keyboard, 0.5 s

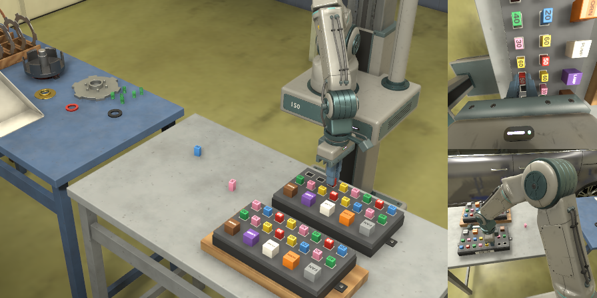R 286 1044 1386, 1 100 -1, -65 0 -76, 12. Camera 1107, 0 57 82, 100 0 0

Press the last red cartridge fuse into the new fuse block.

> f5 x12
